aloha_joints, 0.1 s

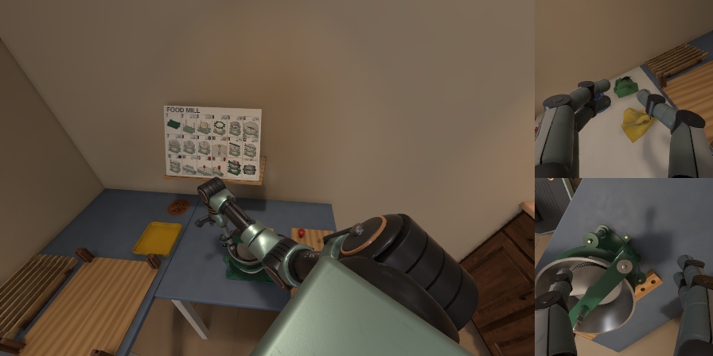R joints 27 8 77 8 -103 8, 553 -299 212, 0 0 -100, 98 -18 0, 126, tips 0 -74 146, 12 73 147, -12 72 147. L joints -17 11 128 -31 -52 108, 508 367 364, 84 43 -34, 29 -87 -39, 32, tips 0 25 145, 12 -24 147, -12 -24 147. Torso joints 925. Base. Head -48 40. Camera 110 -64 896, 51 -57 -64, -75 -66 0
[-0.305, 0.193, 2.232, -0.547, -0.904, 1.891, 0.26, 0.000, 0.025, 0.145, 0.012, -0.024, 0.147, -0.012, -0.024, 0.147, 0.463, 0.146, 1.340, 0.135, -1.806, 0.143, 1.00, 0.000, -0.074, 0.146, 0.012, 0.073, 0.147, -0.012, 0.072, 0.147, 0.925, 0.000, 0.000, 0.000, -0.844, 0.698]

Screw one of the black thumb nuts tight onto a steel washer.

[-0.306, 0.193, 2.233, -0.548, -0.904, 1.891, 0.26, 0.000, 0.026, 0.145, 0.012, -0.024, 0.147, -0.012, -0.025, 0.147, 0.456, 0.149, 1.356, 0.138, -1.817, 0.127, 0.97, 0.000, -0.066, 0.145, 0.012, 0.065, 0.146, -0.012, 0.064, 0.146, 0.925, 0.000, 0.000, 0.000, -0.844, 0.698]
